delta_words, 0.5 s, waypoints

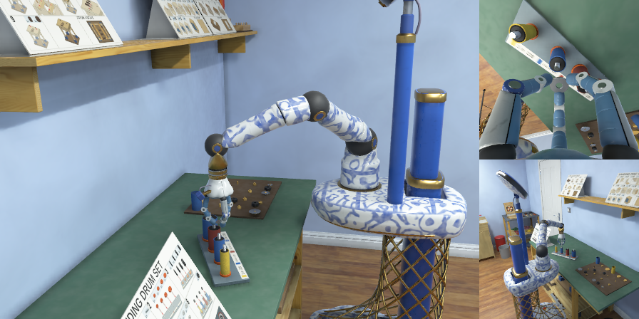R -80 617 1415, 1 100 1, -39 0 92, 25, tips 0 -20 147, 18 10 146, -17 10 146. Base. Camera 772, -1 28 96, 100 3 0

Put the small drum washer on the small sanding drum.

R left 4 down 15 near 13 tipaway 0 close 15t500505498i494497498m508495497 B500500500
